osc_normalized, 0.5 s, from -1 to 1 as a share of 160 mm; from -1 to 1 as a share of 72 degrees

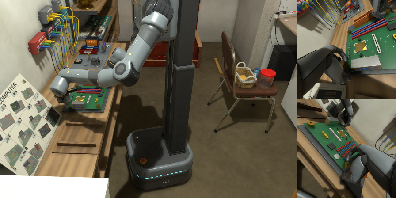R 341 -36 30, 0 0 -100, 100 2 0, 6, tips 16 31 107, 25 63 108, 6 44 68, -13 41 60. L 558 106 30, 1 1 -100, -20 98 1, 5, tips 17 -32 107, 25 -63 108, 6 -44 66, -13 -40 59. Base. Camera 366 1248 872, -18 -78 -60, -97 23 0

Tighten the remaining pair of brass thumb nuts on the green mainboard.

[-0.013, 0.004, 0.001, 0.002, 0.003, -0.443, 0.95, -0.003, 0.010, 0.000, 0.000, 0.000, 0.000, 0.000, 0.000, 0.000, 0.000, 0.000, 0.000, -0.003, -0.016, 0.012, -0.001, 0.001, -0.441, 1.00, -0.007, 0.006, 0.005, -0.006, -0.010, 0.006, 0.000, -0.007, -0.011, -0.001, -0.019, -0.014, 0.000, 0.000, 0.000]
